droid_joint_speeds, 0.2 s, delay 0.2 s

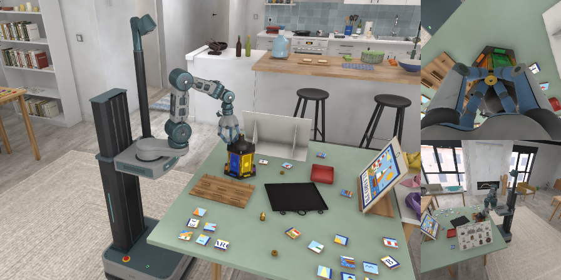R joints -14 -39 -1 124 9 54 34, 434 255 976, 10 -2 -99, 98 19 10, 23, tips 0 -20 157, 21 0 158, 0 22 157, -21 0 158. Torso joints 588. Base. Camera 950 -1282 1801, -34 82 -45, 92 38 0

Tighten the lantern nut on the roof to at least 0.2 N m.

[0.00, 0.00, 0.00, 0.00, 0.00, 0.00, 0.00, 0.79, 0.000, 0.000, 0.000, 0.000, 0.000, 0.000, 0.000, 0.000, 0.000, 0.000, 0.000, 0.000, 0.000, 0.000, 0.000, 0.00]
